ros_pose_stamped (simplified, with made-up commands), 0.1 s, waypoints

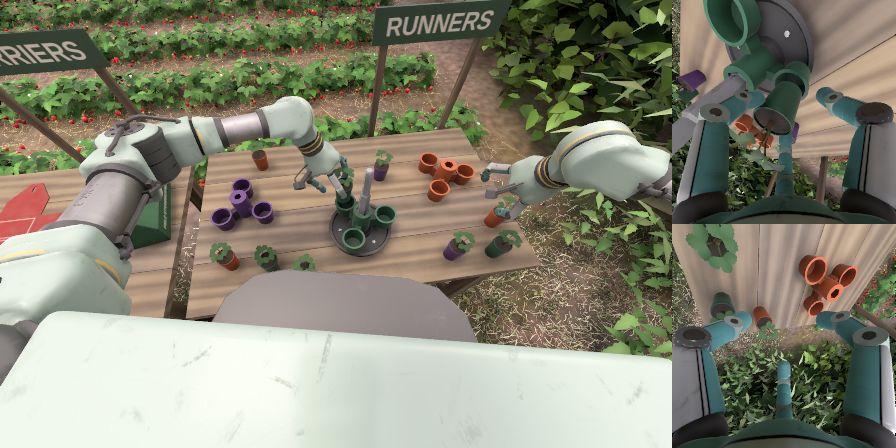R 483 -369 237, 43 -7 -90, 89 -14 44, 81, tips 0 -49 146, 42 24 146, -42 24 146. L 535 29 156, 0 -40 -92, 3 92 -40, 62, tips 0 49 147, 31 -15 148, -31 -15 148. Base. Camera 93 2 714, 49 4 -87, 7 -100 0
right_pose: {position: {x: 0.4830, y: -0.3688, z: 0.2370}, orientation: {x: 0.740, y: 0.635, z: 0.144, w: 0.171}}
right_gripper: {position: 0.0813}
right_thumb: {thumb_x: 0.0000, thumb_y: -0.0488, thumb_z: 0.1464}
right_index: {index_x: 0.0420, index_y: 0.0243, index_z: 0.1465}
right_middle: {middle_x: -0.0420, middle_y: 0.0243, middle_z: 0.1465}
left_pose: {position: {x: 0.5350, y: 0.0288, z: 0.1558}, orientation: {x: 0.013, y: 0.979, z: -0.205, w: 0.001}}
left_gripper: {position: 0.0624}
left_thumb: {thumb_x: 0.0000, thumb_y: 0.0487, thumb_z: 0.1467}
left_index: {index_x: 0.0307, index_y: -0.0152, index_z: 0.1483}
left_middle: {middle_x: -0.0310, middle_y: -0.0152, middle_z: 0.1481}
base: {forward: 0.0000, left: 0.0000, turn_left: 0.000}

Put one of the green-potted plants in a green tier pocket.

right_pose: {position: {x: 0.4827, y: -0.3681, z: 0.2374}, orientation: {x: 0.737, y: 0.636, z: 0.149, w: 0.174}}
right_gripper: {position: 0.0815}
right_thumb: {thumb_x: 0.0000, thumb_y: -0.0490, thumb_z: 0.1464}
right_index: {index_x: 0.0427, index_y: 0.0249, index_z: 0.1462}
right_middle: {middle_x: -0.0427, middle_y: 0.0249, middle_z: 0.1462}
left_pose: {position: {x: 0.5365, y: 0.0212, z: 0.1451}, orientation: {x: 0.031, y: 0.978, z: -0.205, w: -0.001}}
left_gripper: {position: 0.0478}
left_thumb: {thumb_x: 0.0000, thumb_y: 0.0489, thumb_z: 0.1467}
left_index: {index_x: 0.0217, index_y: -0.0135, index_z: 0.1463}
left_middle: {middle_x: -0.0222, middle_y: -0.0137, middle_z: 0.1462}
base: {forward: 0.0001, left: 0.0007, turn_left: -0.001}
